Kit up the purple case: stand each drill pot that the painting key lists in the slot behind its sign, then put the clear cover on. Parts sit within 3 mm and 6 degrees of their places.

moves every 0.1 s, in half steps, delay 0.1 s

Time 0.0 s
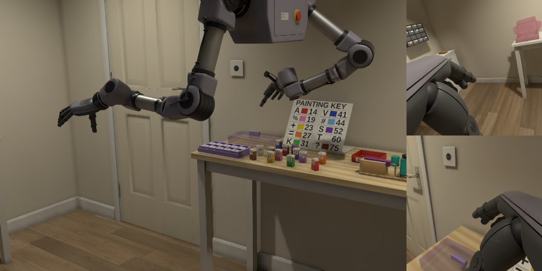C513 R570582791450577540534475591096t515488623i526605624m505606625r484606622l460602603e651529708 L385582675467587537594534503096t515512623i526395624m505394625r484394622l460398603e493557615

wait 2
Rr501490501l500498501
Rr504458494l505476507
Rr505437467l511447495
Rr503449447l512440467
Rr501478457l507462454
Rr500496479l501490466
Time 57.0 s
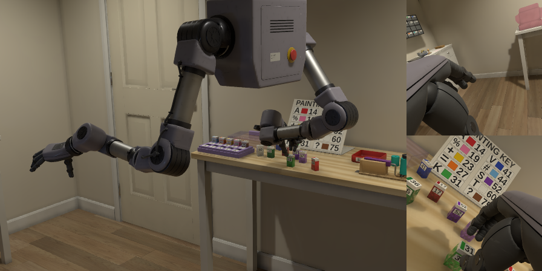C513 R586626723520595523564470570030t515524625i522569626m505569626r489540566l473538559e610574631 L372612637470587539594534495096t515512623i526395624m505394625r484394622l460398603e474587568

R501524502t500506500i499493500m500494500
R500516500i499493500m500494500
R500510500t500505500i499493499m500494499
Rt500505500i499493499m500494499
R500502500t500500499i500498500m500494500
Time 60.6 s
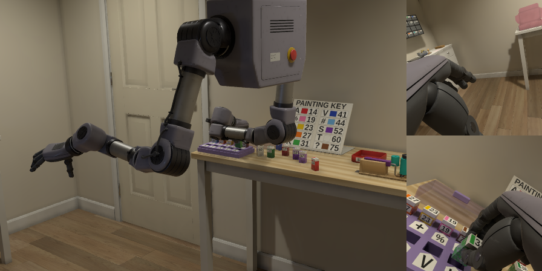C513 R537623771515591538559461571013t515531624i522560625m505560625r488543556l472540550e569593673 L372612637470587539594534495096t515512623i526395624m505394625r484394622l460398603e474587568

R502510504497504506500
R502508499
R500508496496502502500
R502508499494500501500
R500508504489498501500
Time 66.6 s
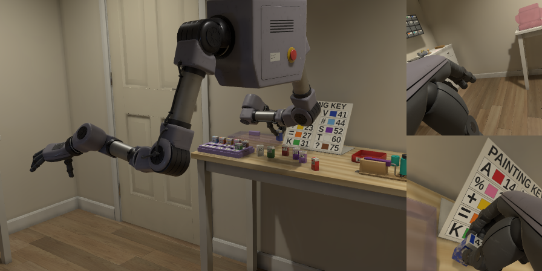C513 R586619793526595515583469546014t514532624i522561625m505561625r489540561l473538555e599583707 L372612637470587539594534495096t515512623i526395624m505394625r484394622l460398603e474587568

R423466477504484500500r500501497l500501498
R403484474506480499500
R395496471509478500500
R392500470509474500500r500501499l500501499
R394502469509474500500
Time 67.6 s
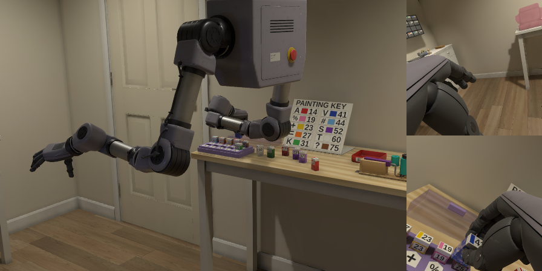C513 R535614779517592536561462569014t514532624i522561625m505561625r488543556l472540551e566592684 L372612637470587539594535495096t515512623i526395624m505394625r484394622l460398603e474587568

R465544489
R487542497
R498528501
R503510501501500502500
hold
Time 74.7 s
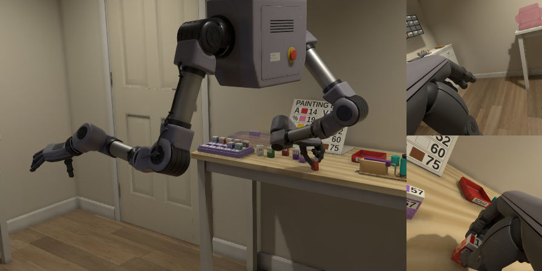C513 R608632709529595510590470532016t515529625i522561626m505560626r489540566l473538559e619570635 L372612637470587539594534495096t515512623i526395624m505394625r484394622l460398603e474587568

R502484499t502520494i499492497m500494496
R502466499t502518495r500500497l500500497
R500444500r500500497
R497428504i499491498l500500498
R483430515502498499500i499491497r500500497l500500498
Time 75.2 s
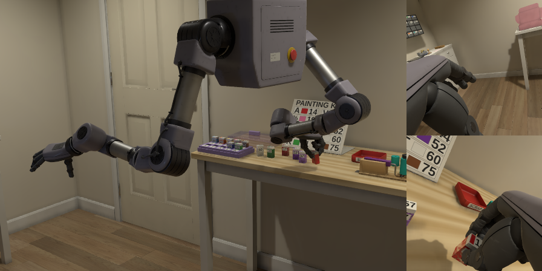C513 R608622709528595510590470532013t515532624i522560625m505560625r489540561l473538556e622568634 L372612637470587539594534495096t515512623i526395624m505394625r484394622l460398603e474587568

R466444529502494499500
R442466548503490501500r500501497l500501498
R427482563504488500500
R417494570504486500500r500501498l500501498
R415500571504484500500
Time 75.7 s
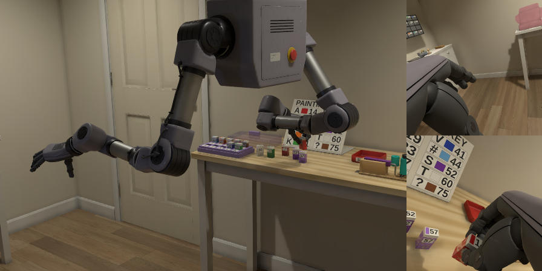C513 R596613720528595514587469537013t515532624i522560625m505560625r488541557l473539553e613576640 L372612637470587539594535495096t515512623i526395624m505394625r484394622l460398603e474587568

R414500574504482500500r500501499l500501498
R418500572504482500500
R417500570504482500500
R417500570506482499500
R415500571507482501500
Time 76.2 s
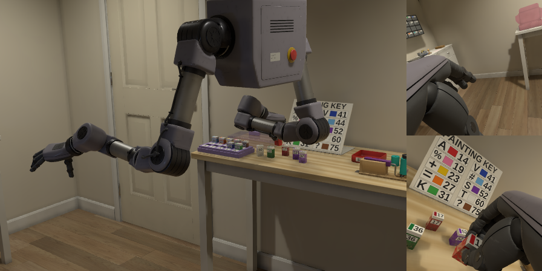C513 R573613739525594521580467550013t515532624i522560625m505560625r488542556l472540551e593589652 L372612637470587539594535495096t515512623i526395624m505394625r484394622l460398603e474587568

R417500570505480502500
R417500570504480500500
R417500570504480500500
R415500571505482502500
R419500569505482502500
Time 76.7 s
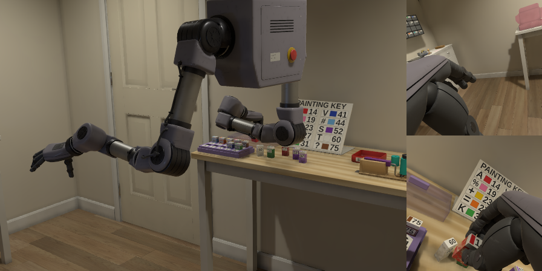C513 R551613758521593530571464561013t515532624i522560625m505560625r488542556l472540551e575593665 L372612637470587539594535495096t515512623i526395624m505394625r484394622l460398603e474587568

R416500573505482502500
R416500573504484500500
R416502573504484500500
R419508569504486500500
R435524556503488501500
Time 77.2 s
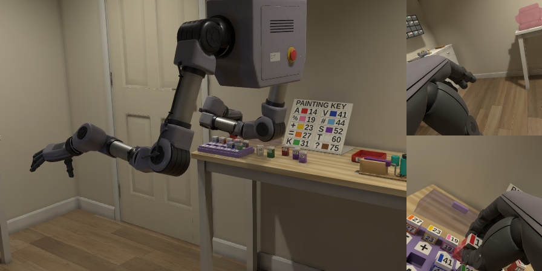C513 R529613777517592536561462569013t515532624i522560625m505560625r488542556l472540551e560592680 L372612637470587539594535495096t515512623i526395624m505394625r484394622l460398603e474587568

R451538541503492501500
R475544522
R492540506501498502500
R501526502
R502512499
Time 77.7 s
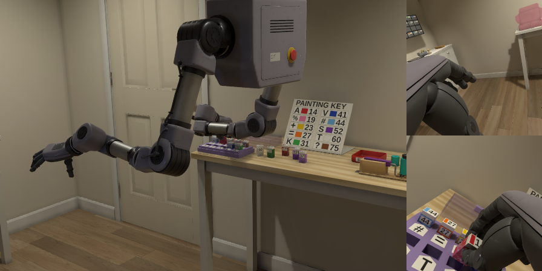C513 R520622784515591538558461571013t515532624i522560625m505560625r488542556l472540551e553589688 L372612637470587539594534495096t515512623i526395624m505394625r484394622l460398603e474587568

hold
hold
hold
Rt502517494m500494498r500501499l500501500
R503504501497502506500
R504508503494502510500
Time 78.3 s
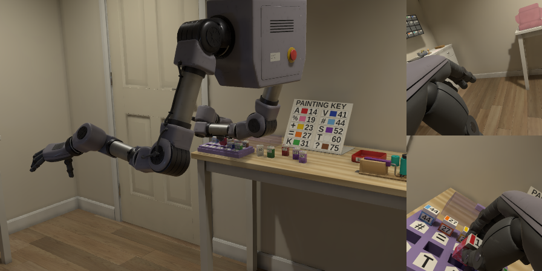C513 R520623784514591538558461571013t515532624i522560625m505560625r488543556l472540551e553590687 L372612637470587539594534495096t515512623i526395624m505394625r484394622l460398603e474587568

R505510504492502511500
R502508499495502507500
R503506496
R501508497494500501500
R500510504489498501500
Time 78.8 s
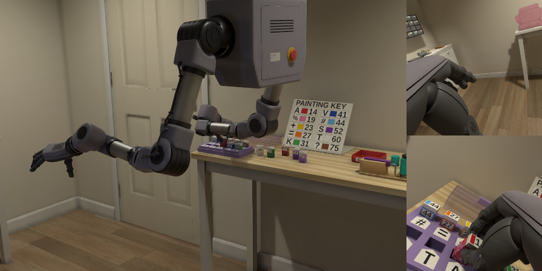C513 R521626784509594533562469572013t515532624i522560625m505560625r488543555l472540551e554590688 L372612637470587539594534495096t515512623i526395624m505394625r484394622l460398603e474587568

R500508509485498501500
R502510508485500501500
R502510508485500501500
R499510507487500500500
R499508507487500500500
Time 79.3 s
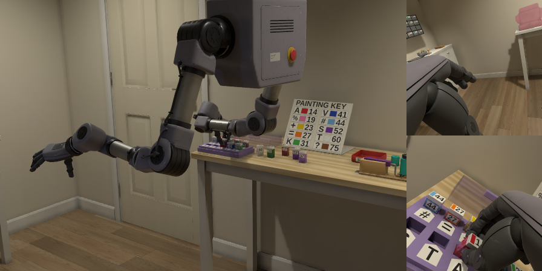C513 R521628786507597521561479576013t515532624i522560625m505560625r488543555l472540551e554589692 L372612637470587539594534495096t515512623i526395624m505394625r484394622l460398603e474587568

R501510506488500499500
R501510506491500500500
R500510504494500501500
R501506502
hold
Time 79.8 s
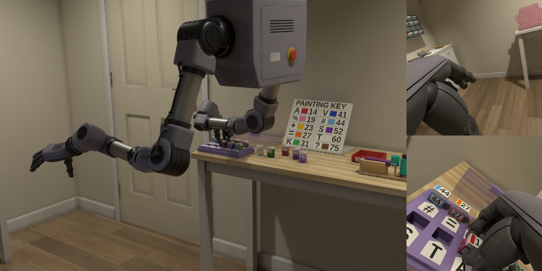C513 R521631787507599513561485577013t515532624i522560625m505560625r488543555l472540551e552587696 L372612637470587539594534495096t515512623i526395624m505394625r484394622l460398603e474587568

hold
Rt502515495i499492498m500495498
R500500500t501507498i500497499m500498499
R500498500t500499500i500500499m500501500
Ri500501500
R500498500m500501500
R500494500t500500499i500501500m500501500
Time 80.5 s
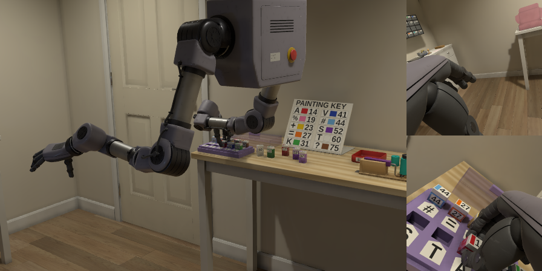C513 R521630787507599513561485577017t515530624i522561625m505561625r488543555l472540551e552587696 L372612637470587539594534495096t515512623i526395624m505394625r484394622l460398603e474587568

R500476500t500499500i500502500m500502500
R504458498500498500500t500494500i501507500m500506500r500499502l500499501
R518452491502490499500m500506500r500499505l500499504
R537458481504480498500t500497500r500499505l500499504
R553476472505470497500m500502500r500499505l500499505
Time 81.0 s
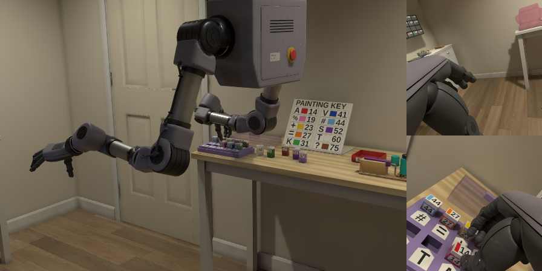C513 R523622785507599514558484580028t515525624i522568625m505567625r488542559l472539553e554588695 L371612637470587539594534495096t515512623i526395624m505394625r484394622l460398603e474587568

R560488469507466496500r500499505l500499504
R562496468507464496500r500499504l500499504
R559500470505462497500r500499503l500499502
R556500473506462499500r500499502l500499501
R556500473508464498500
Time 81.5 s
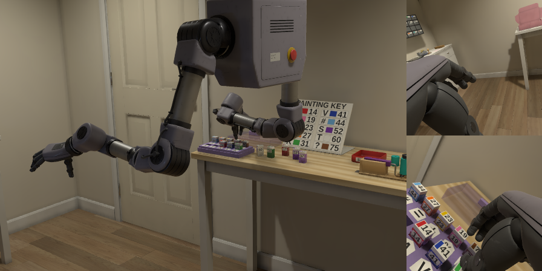C513 R540619777503597522526478594029t515525624i522569625m505569625r489540565l473538559e584592682 L372612637470587539594534495096t515512623i526395624m505394625r484394622l460398603e474587568

R557502471507464496500
R559504470507464496500
R562510468505464497500
R564514467506464499500
R555518472504472500500
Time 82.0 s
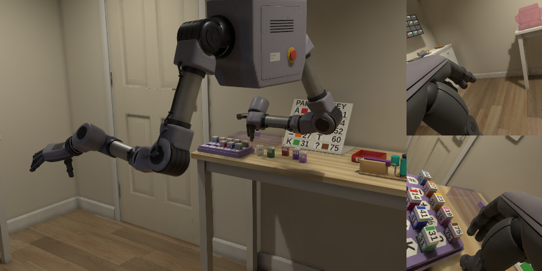C513 R553621770498596528497472596029t515525624i522569625m505569625r489540566l473537559e612585677 L372612637470587539594534495096t515512623i526395624m505394625r484394622l460398603e474587568

R544518477502482499500
R527514486502492499500
hold
hold
hold
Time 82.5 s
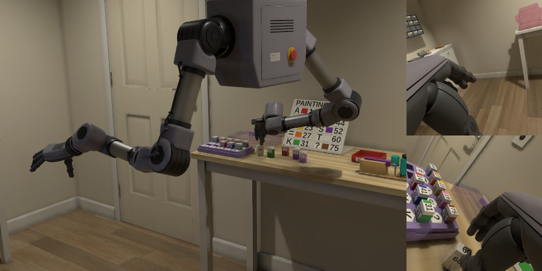C513 R561624766495595530485470594029t515525624i522569625m505569625r489540566l473537559e630573677 L372612637470587539594534495096t515512623i526395624m505394625r484394622l460398603e474587568

hold
R500514504
R501526511
R498532510
R499530507500498500500t500501500i500498500m500499500
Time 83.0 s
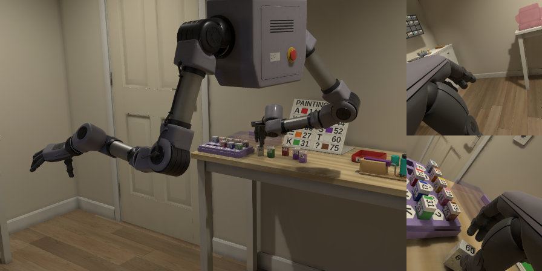C513 R561627768496595530486470594029t515525624i522569625m505569625r489540566l473537559e628574677 L372612637470587539594534495096t515512623i526395624m505394625r484394622l460398603e474587568

R499526503t500504500i500495500m500495500
R500518500
R500510500t500504500i499495500m500495500
Rt500503500i499495500m500495500
Rt500503500i499495500m500495500
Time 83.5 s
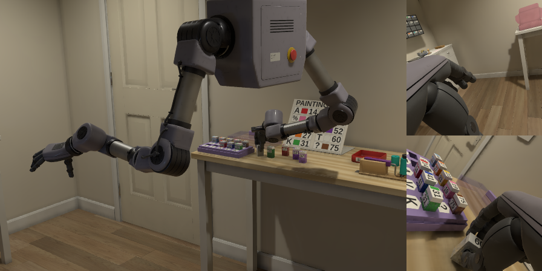C513 R561632768495595530485470594019t515529624i522563626m505563625r489540566l473537559e626576676 L372612637470587539594534495096t515512623i526395624m505394625r484394622l460398603e474587568

Rt500499500i499494500m500495500
Rt501502499i500498499m500499499
R500498500t501510497i500496498m500497498r500500498l500500499
R500484500t502518495i500495497m500495497r500500497l500500497
R500464500t502518495i499493497m500494497
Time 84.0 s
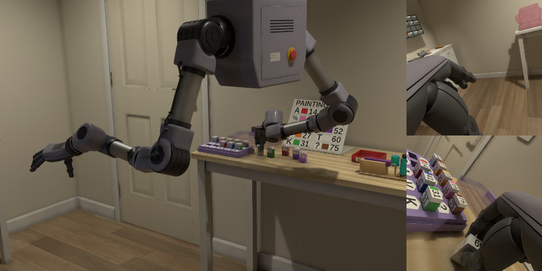C513 R561632768495595530485470594015t515530624i522560625m505560625r489540565l473537559e626576676 L372612637470587539594534495096t515512623i526395624m505394625r484394622l460398603e474587568

R500438500500504500500i499492497r500500497
R495424503500506500500m500493497r500500497l500500498
R472428512503514501500t501515495l500500498
R449446524504524503500r500500497l500500498
R426470531505534504500l500501498
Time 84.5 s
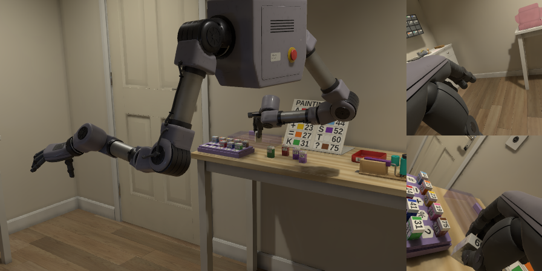C513 R558616770497595531492469595013t515531624i522560625m505560625r489540561l473537555e628574681 L372613638470587539594534495096t515512623i526395624m505394625r484394622l460398603e474587568

R416486537507538505500
R412496539507540505500r500501498l500501498
R416500537506540503500
R417500536506540503500
R417500536506540503500r500501499l500501499
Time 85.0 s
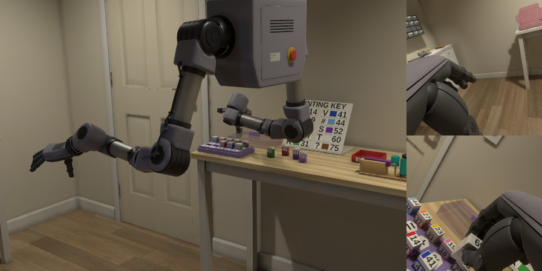C513 R537613779504593536526464590013t515531624i522560625m505560625r488541557l473539552e585592679 L372612637470587539594535495096t515512623i526395624m505394625r484394622l460398603e474587568

R413502541507540505500
R411506541507538505500
R418520538506532503500r500501499l500501499
R432536530504526503500
R462546518503516501500
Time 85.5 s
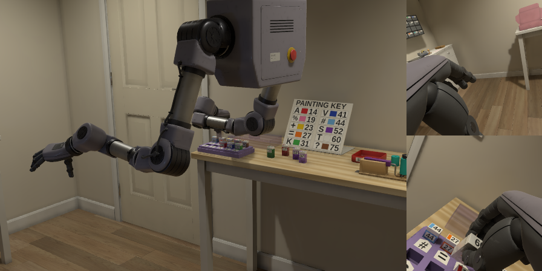C513 R515615790513591538555461574013t515531624i522560625m505560625r488542556l472540551e552589690 L372612637470587539594535495096t515512623i526395624m505394625r484394622l460398603e474587568

R485544506
R500530500
R502512499
hold
hold
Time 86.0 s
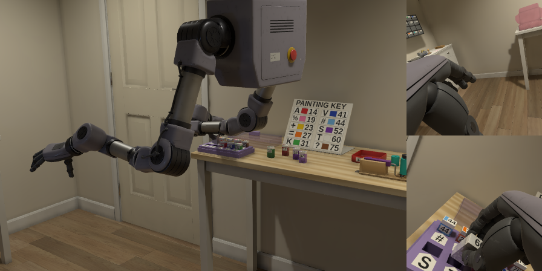C513 R512623791515591538558460571013t515531624i522560625m505560625r488543556l472540550e545586694 L372612637470587539594534495096t515512623i526395624m505394625r484394622l460398603e474587568

R500500500
hold
R501500502498500501500
R501504502495500503500
R502508504493502504500
R503510505492504506500
R501508502493502504500
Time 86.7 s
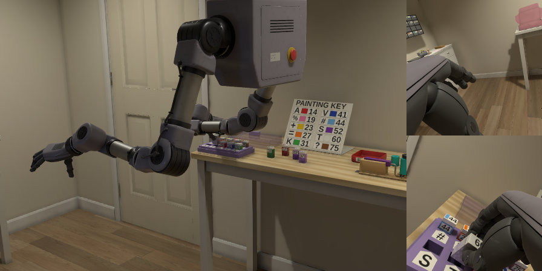C513 R512624791514592536559464572013t515531624i522560625m505560625r488543556l472540550e545585695 L372612637470587539594534495096t515512623i526395624m505394625r484394622l460398603e474587568

R501506497496500502500
R500508496494500501500
R501510502489500501500
R500508509487500500500
R500510509487500500500
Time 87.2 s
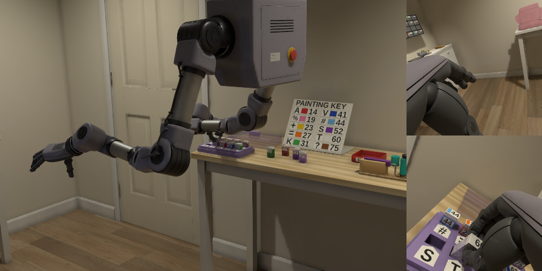C513 R512626791512595529560470574013t515532624i522560625m505560625r488543556l472540550e545585697 L372612637470587539594534495096t515512623i526395624m505394625r484394622l460398603e474587568

R500510509485498501500
R502508508485498501500
R502508508488500502500
R499510507489500501500
R500512504491500500500
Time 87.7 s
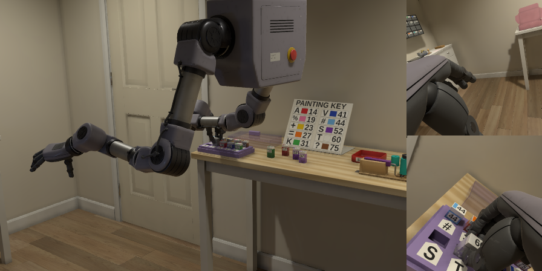C513 R512629793511598517560480577013t515531624i522560625m505560625r488543556l472540550e544583702 L372612637470587539594534495096t515512623i526395624m505394625r484394622l460398603e474587568

R500510504493500499500
hold
hold
hold
Rt501513496i500494498m500495498
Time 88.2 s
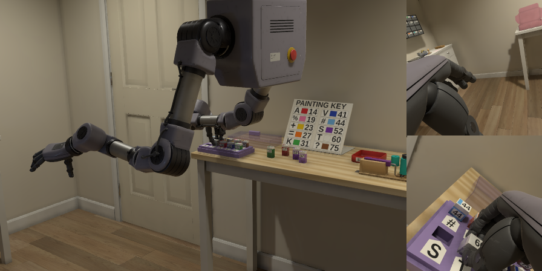C513 R512631793511599512560484578013t515531624i522560625m505559624r488543556l472540550e543581704 L372612637470587539594534495096t515512623i526395624m505394625r484394622l460398603e474587568

Rt500505499i500498500m500498500
R501498502t500499500i500501500m500501500
hold
R500498500i500501500
R500494500t500500499i500501500m500501500
R500476500t500498500i500503500m500503500
R505456497t500495500i501506500m500507500r500499502l500499502
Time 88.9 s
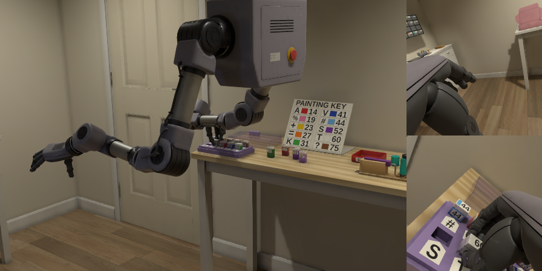C513 R512630794511599512560484578017t515529624i522561625m505561625r488543556l472540550e543581704 L372612637470587539594534495096t515512623i526395624m505394625r484394622l460398603e474587568

R523450488i501506500r500499505l500499504
R545458474502498499500r500499505l500499505
R572476461t500500501i500502500r500499506l500499505
R591490450504498498500m500501500r500499505l500499504
R602498445505496497500r500499504l500499503
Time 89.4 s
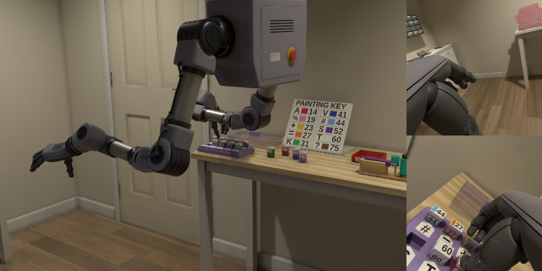C513 R521620789511599513559483579029t515524624i522568625m505568625r488541561l473539556e551586699 L372612637470587539594534495096t515512623i526395624m505394625r484394622l460398603e474587568

R600500446504496495500l500499502
R600502446503496496500r500500501
R599500447504496495500r500500501
R602500445505496497500
R601502443505496497500
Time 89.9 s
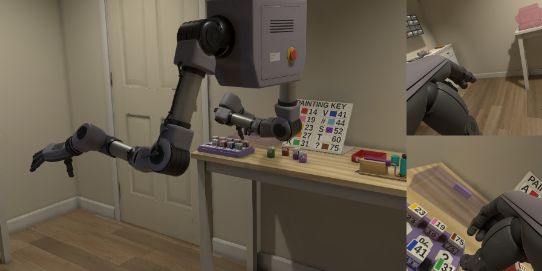C513 R548619775513598518556478580028t515525625i522568625m505569625r489540566l473538559e579593684 L372612637470587539594534495096t515512623i526395624m505394625r484394622l460398603e474587568

R600502446504496495500
R602502445504496495500
R602500445505496497500
R600502446504496498500
R597508448503496496500
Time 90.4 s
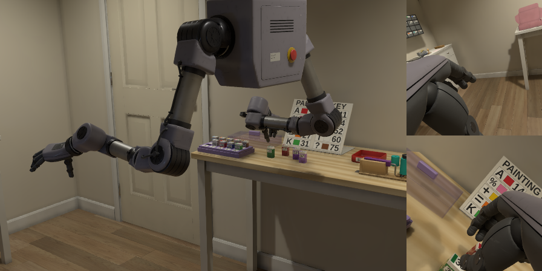C513 R574619760514596523552473581028t515525625i522568625m505569625r489540566l473538559e613584672 L372612637470587539594534495096t515512623i526395624m505394625r484394622l460398603e474587568

R593514450503498496500
R575520459
R555520472
R527514486500498500500
R509506495
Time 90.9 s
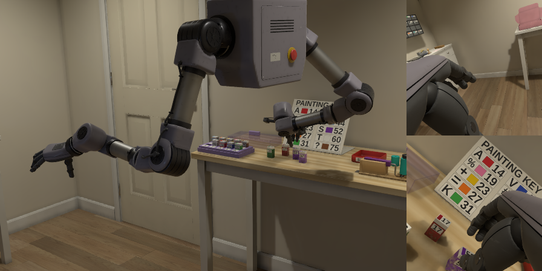C513 R596623749515595526550470581028t515525625i522568625m505569625r489540566l473538559e638564667 L372612637470587539594534495096t515512623i526395624m505394625r484394622l460398603e474587568

hold
R500500500
hold
hold
R503514505
R507526510500498500500
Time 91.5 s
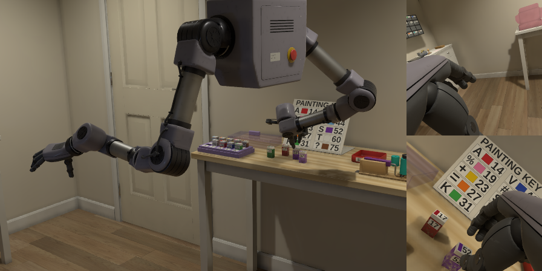C513 R597624748515595526549470582028t515525625i522568625m505569625r489540566l473538559e640563667 L372612637470587539594534495096t515512623i526395624m505394625r484394622l460398603e474587568

R506532508
R505532504t500503499i500499500m500499500
R501526502t500506499i500496500m500496500
R498518501t500506500
R500510500i500496500m500496500
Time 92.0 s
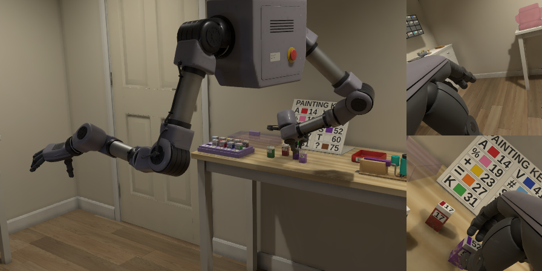C513 R598631750515595526548470582025t515528624i522567625m505567625r489540566l473538559e637565666 L372612637470587539594534495096t515512623i526395624m505394625r484394622l460398603e474587568

Rt500503500i500496500m500496500
Rt500504500i500496500m500496500
Rt501500500i500498500m500498500
Rt501506498i500498499m500499499r500500499
R500498500t502513496i500495498m500496498r500500497l500500498
